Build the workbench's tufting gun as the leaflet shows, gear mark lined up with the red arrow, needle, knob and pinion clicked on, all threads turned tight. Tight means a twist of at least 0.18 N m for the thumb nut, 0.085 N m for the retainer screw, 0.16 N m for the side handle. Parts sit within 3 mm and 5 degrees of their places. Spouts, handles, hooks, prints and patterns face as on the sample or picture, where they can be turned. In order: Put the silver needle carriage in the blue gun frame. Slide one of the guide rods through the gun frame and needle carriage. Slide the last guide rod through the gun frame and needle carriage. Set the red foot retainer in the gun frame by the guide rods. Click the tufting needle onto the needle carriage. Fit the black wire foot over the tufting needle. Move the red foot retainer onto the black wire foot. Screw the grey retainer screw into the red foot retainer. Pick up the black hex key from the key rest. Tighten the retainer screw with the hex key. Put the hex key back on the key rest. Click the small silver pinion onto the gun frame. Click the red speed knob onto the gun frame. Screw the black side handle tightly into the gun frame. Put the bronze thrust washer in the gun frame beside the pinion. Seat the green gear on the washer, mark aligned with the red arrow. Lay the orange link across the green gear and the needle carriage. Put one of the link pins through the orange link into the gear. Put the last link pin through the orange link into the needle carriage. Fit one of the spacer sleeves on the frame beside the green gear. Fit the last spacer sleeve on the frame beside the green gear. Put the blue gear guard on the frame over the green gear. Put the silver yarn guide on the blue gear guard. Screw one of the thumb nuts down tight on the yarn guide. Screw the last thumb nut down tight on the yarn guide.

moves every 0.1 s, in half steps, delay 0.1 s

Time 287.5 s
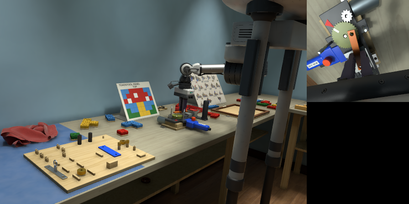C512 R546584588500600500443500582013e635516575

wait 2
R500500500
hold
R500500500500500500510
R500500500500500500509
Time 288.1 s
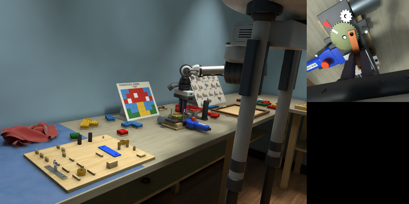C512 R546586588500600501443500582013e635517575

hold
hold
hold
hold
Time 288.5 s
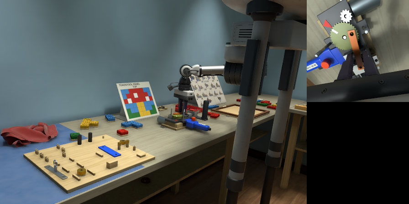C512 R546586588500600501443500582022e635517575

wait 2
R500478500
R498456498
R494436489500502500500
R487430477500504500505e489470504
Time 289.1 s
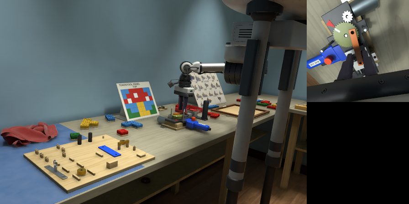C512 R545580587500600501443499582022e635514575

R473442455500506500500e475474511
R461464434500508500500e463482519
R448486417498510500500e447488527
R442500408498512500500e432494532
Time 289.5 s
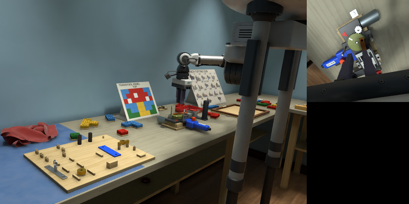C512 R539570577500600501447499585026e631509577

R440508401500514500500e421494534
R440508401500514500500e407498533
R440506401500514500500
R440506401500514500500
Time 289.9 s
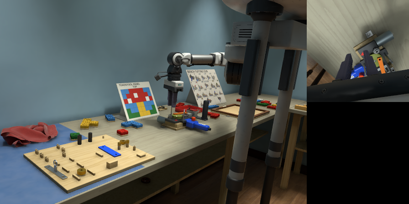C512 R527571557500600501455500589027e615508584

R440506401500514500500
R440506401498514502500
R439506403498514502500
R439506403500514500500
